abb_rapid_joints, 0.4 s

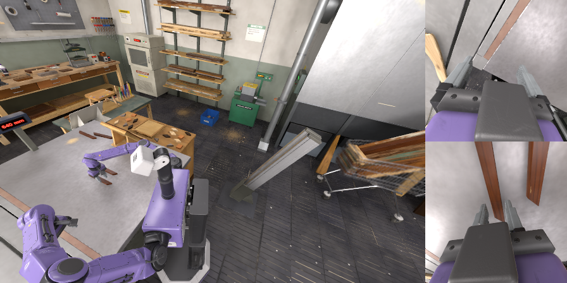R joints 93 39 82 66 62 103 -162, 625 -280 98, 0 0 -100, -40 -92 0, 37. L joints 146 25 39 96 -15 -87 65, 503 160 253, 0 0 -100, 0 -100 0, 94. Torso joints 739. Base. Camera -104 425 1115, -7 -77 -64, -100 1 10
T_ROB_R: MoveAbsJ [92.9,38.6,81.8,65.9,62.4,103.0,-161.8], vmax, fine, tool0;
T_ROB_R: g_MoveTo 36.9;
T_ROB_L: MoveAbsJ [146.2,25.5,39.0,96.2,-15.5,-87.2,65.2], vmax, fine, tool0;
T_ROB_L: g_MoveTo 94.0;
Set_torso [739.2];
Set_base [0.0,0.0,0.0];

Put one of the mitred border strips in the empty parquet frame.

T_ROB_R: MoveAbsJ [89.6,38.8,83.6,66.0,61.0,101.2,-160.8], vmax, fine, tool0;
